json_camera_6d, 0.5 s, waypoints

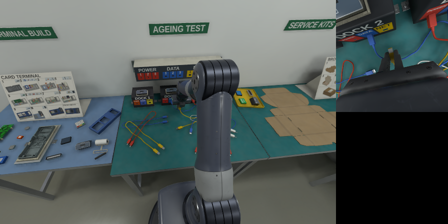R 77 -39 860, -4 39 92, 99 -9 8, 13. Base. Head -6 47. Camera 654, 0 -68 -73
{"arm": {"position": [0.077, -0.039, 0.860], "rotation": [-0.110, -0.915, 0.388, 0.993, -0.087, 0.076], "gripper": 0.013}, "base": [0.000, 0.000, 0.000], "head": [-0.104, 0.821]}

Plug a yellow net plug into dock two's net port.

{"arm": {"position": [0.076, -0.046, 0.870], "rotation": [-0.100, -0.918, 0.383, 0.994, -0.079, 0.069], "gripper": 0.000}, "base": [0.000, 0.000, 0.000], "head": [-0.104, 0.820]}
